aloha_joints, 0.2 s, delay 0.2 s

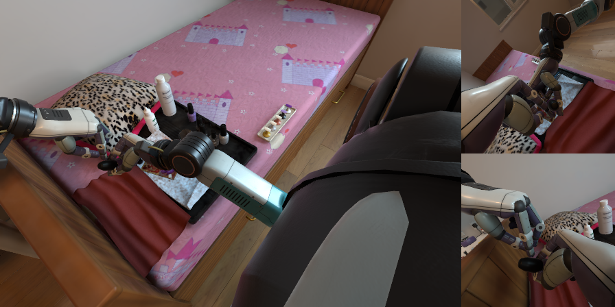R joints -3 12 -4 123 27 -43 57, 508 -106 189, 42 79 -46, 89 -46 1, 0, tips 6 34 122, 18 48 119, 7 32 69, -8 29 64, -17 31 57. L joints 88 17 -92 81 108 -56 -51, 517 -108 229, 3 -2 -100, 26 97 -1, 0, tips 11 -41 119, 27 -52 120, 2 -55 120, -8 -30 71, -17 -31 63. Torso joints 298. Camera 117 -58 615, 36 -47 -81, -79 -61 0
[1.534, 0.292, -1.603, 1.416, 1.891, -0.969, -0.882, 0.00, 0.011, -0.041, 0.119, 0.027, -0.052, 0.120, 0.002, -0.055, 0.120, -0.008, -0.030, 0.071, -0.017, -0.031, 0.063, -0.048, 0.211, -0.075, 2.138, 0.475, -0.757, 0.997, 0.00, 0.006, 0.034, 0.122, 0.018, 0.048, 0.119, 0.007, 0.032, 0.069, -0.008, 0.029, 0.064, -0.017, 0.031, 0.057, 0.298]

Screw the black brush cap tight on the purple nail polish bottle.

[1.532, 0.291, -1.605, 1.416, 1.892, -0.970, -0.882, 0.00, 0.018, -0.071, 0.103, 0.022, -0.039, 0.115, 0.003, -0.038, 0.113, -0.008, -0.029, 0.067, -0.016, -0.031, 0.059, -0.044, 0.212, -0.073, 2.138, 0.476, -0.762, 1.001, 0.00, 0.021, 0.078, 0.098, 0.024, 0.020, 0.100, 0.007, 0.032, 0.069, -0.008, 0.029, 0.062, -0.017, 0.031, 0.058, 0.298]
